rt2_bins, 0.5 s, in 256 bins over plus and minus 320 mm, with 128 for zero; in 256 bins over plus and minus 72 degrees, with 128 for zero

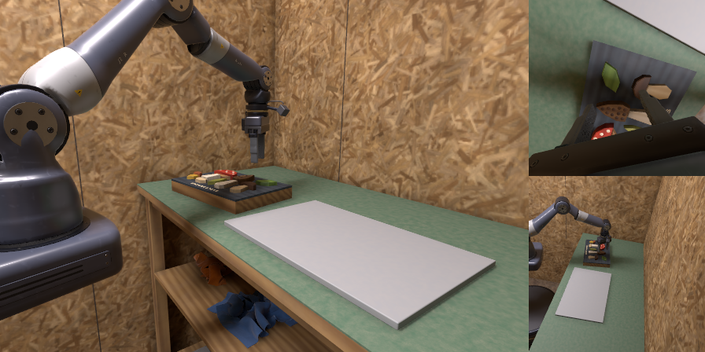R 650 29 129, 1 0 -100, -90 -45 -1, 69. Camera -89 -609 286, 75 62 -22, 64 -77 0

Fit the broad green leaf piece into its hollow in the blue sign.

0 114 143 157 128 128 128 0
